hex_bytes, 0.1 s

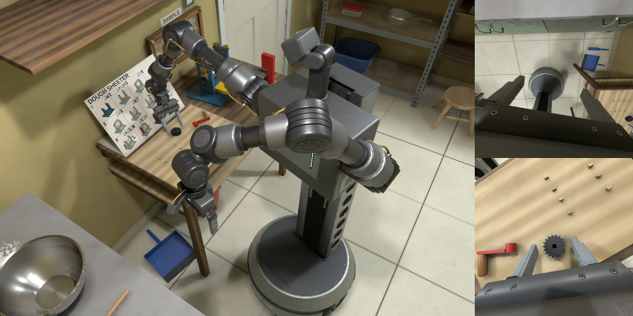R -354 1165 1298, 30 87 -40, -80 0 -59, 64. L -148 885 601, 0 100 0, -66 0 76, 110. Base. Camera 1213, -4 73 68, 100 5 0

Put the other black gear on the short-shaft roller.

7CF7FF84D8008008006AB800800800800800800000800800800
